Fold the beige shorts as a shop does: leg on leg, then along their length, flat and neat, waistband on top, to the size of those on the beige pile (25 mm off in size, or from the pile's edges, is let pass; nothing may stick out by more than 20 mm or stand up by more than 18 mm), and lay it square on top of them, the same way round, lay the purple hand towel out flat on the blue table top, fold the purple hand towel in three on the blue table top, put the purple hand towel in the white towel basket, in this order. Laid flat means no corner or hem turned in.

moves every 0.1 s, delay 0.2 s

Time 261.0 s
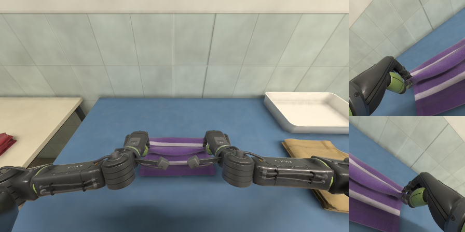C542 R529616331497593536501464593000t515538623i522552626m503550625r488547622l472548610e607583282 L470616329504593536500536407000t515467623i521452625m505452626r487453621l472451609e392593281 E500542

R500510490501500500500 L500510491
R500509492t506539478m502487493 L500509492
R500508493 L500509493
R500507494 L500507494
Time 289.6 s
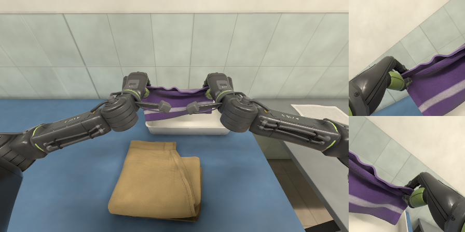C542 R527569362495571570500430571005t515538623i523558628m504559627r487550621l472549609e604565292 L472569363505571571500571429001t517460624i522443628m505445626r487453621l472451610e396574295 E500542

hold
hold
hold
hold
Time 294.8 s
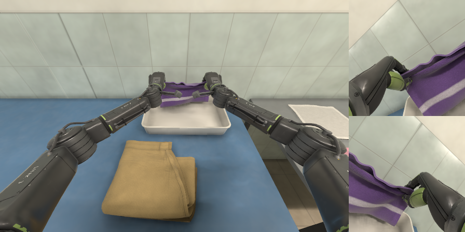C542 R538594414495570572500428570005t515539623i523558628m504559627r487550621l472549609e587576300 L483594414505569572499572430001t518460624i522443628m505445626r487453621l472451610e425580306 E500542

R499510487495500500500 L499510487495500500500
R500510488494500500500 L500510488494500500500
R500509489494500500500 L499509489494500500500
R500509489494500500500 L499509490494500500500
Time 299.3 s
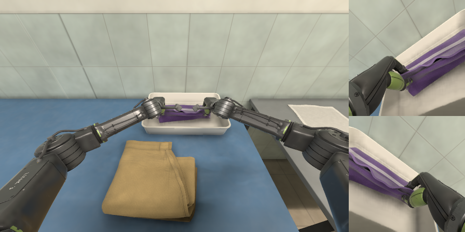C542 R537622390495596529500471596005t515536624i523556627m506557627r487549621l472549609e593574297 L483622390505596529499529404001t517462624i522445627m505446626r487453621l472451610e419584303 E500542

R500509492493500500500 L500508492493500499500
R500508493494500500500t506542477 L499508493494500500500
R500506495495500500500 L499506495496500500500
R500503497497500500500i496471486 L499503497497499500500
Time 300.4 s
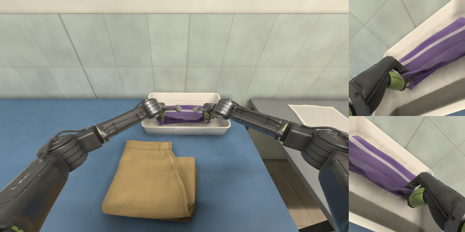C542 R538628386494599516500484599005t515536624i522555627m506557626r487549621l472549609e592574298 L483627386505599516500516401001t517462624i522445627m505447626r487453621l472451610e420584303 E500542

R500493498496500499500t500477500i497523499m499519499r500530502l500534500 L500494498496500500500t497523500i498476500m499478500r500465501l500466500
R499492498495500499500t500471500i495527498m500524499r500531500l501528499 L500493498496500500500t495530500i495469500m499474500r500469499
R499493497496500500500t501471499i496524497m500521499r501519499l502516498e497491504 L500493497496500500500t497530500i497477498m500480500r501483497l502484498
R498494497497499500500t500488500i498512499m500511500l502508498 L500494497497500499500t499513500i498489498r501494498l502493498
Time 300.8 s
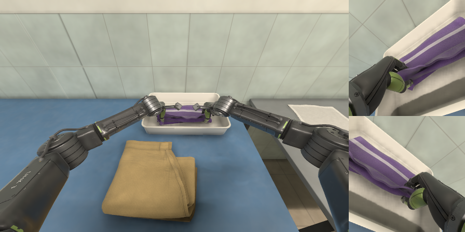C542 R538626385495599510500490599039t515520625i522574626m504575626r487577623l471579611e592572299 L482626385505599511500511401038t516479625i523426627m504426626r487421623l471420611e421583304 E500542

R499496498498500500500t500498500i499503500m500503500 L500496498498501500500t500503500i499497499l501496499
Li500499500
Rt500502500 L500498499500500500500t500498500
L500499499
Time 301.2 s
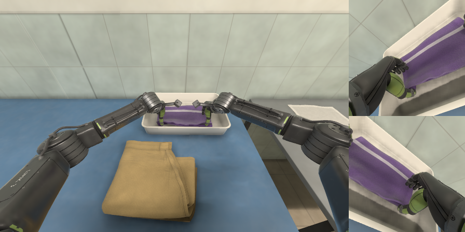C542 R538625385495600507500493600061t515508624i521585625m504585625r487585622l472587609e591570299 L482625385505600507500507400061t515492624i521415625m504415626r487415621l472413609e421581304 E500542

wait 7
R500498498 L500497498
R500496497 L500495498
R500492496499500500500 L499492497499500500500e499494502
R499489495498500500500 L499489495498500500500e498491503
R499486494498500500500 L499486493498500500500
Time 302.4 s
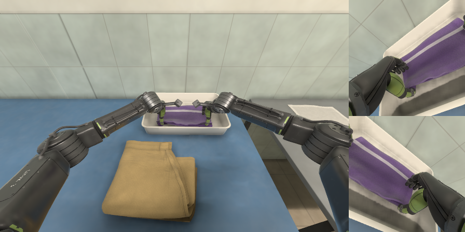C542 R538624384495600507500493600061t515509624i521585625m504585625r487585622l472587609e592569299 L483624384505600507500507400060t515491624i521415625m504415626r487415621l472413609e421580305 E500542

R500483493498500500500 L499483493498500500500
R500481493 L499482493
R501481493 L498481493
R502481493 L498481493
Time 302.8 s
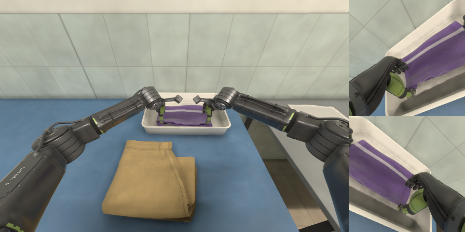C542 R538618382495600504500496600061t515509624i521585625m504585625r487585622l472587609e593566299 L482617382505600504500504400060t515491624i521415625m504415626r487415621l472413609e419577305 E500542

R502481493 L497481493
R503481493 L496481494
R503481494 L496482494
R505482495 L495483494
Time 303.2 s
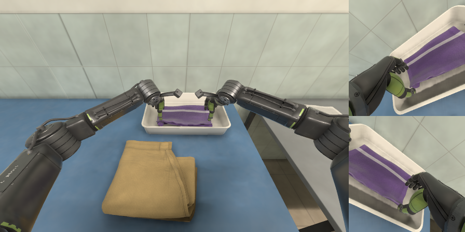C542 R539610379495600504500496600061t515509624i521585625m504585625r487585622l472587609e596563297 L481610379505600504500504400060t515491624i521415625m504415626r487415621l472413609e417574305 E500542

R507484496 L493484495
R506487496e504490498 L492486497
R505489497e503493498 L494489497
R504492498e502497499 L496492497
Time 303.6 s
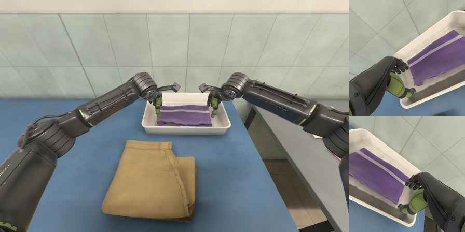C542 R541603377494600504500496600061t515509624i521585625m504585625r487585622l472587609e599559296 L479603377505600504500504400060t515491624i521415625m504415626r487415621l472413609e414571305 E500542

R502496499 L497495498e498498500
R500498498
hold
R500500499
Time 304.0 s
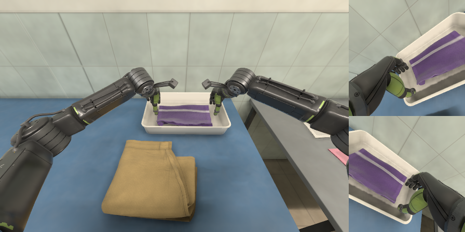C542 R543600377495600504500496600061t515509624i521585625m504585625r487585622l472587609e600558295 L477600377505600504500504400060t515491624i521415625m504415626r487415621l472413609e413570305 E500542

hold
Lt500506500i500494500m500494500r500494500l501497500
R499499499 L500499500t500518500i500483500m500482500r500482500l500488496
R499500500 L501499500t501521499i500480499m500480500l500487495
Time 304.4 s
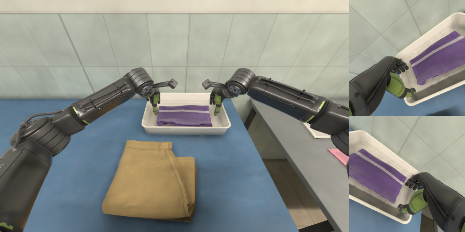C542 R543601377495600504500496600061t515509624i521585625m504585625r487585622l472587609e600558295 L477600377505600504500504400063t515492625i521414625m504414626r487414622l472412609e413570305 E500542

R499501502 L502499501501501500500l499488494
R499502503 L503499502502502500500r500493500
R499503504 L505499503502503500500
R499504506499500500500 L506500504503504500500
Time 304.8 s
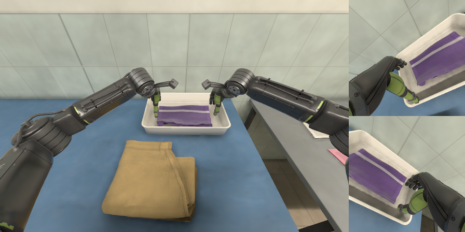C542 R543601378495600504500496600061t515509624i521585625m504585625r487585622l472587609e599558296 L478600378505600505498505400096t515512623i521394624m504394626r487396622l472399604e414570305 E500542

R499506508 L507501505504504500500
R497507508 L508502505504505501500
R497507509 L509502505504505501500
R498508510500500500500 L509503505504505500500
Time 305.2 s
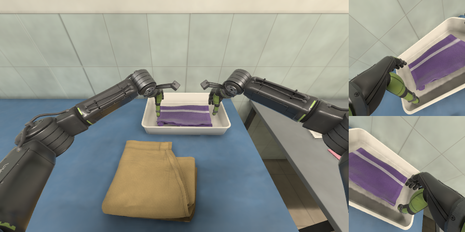C542 R542604381494600503500497600061t515509624i521585625m504585625r487585622l472587609e596560298 L482601380504599509491510401096t516512623i521394624m504394626r487393622l472399604e416571306 E500542

R498509510 L509504505504506500500
R497509510 L508504504505506501500
R496508510500500500500 L508504503505506501500
R497508510 L508505502504505500500
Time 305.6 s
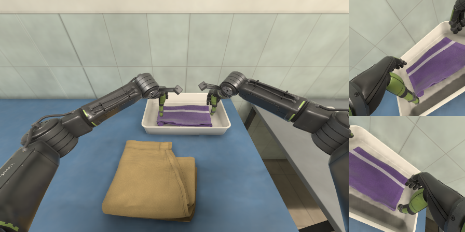C542 R541609386494600502500498600061t515509624i521585625m504585625r487585622l472587609e592562300 L486603383504599515483516403096t516512623i521394624m504394626r487393622l472399604e417573306 E500542

R496508510 L507507502504505500500
R496509510 L507507502505505500500
R496509509 L508509501504505499500
R497509508 L508511500504505499500
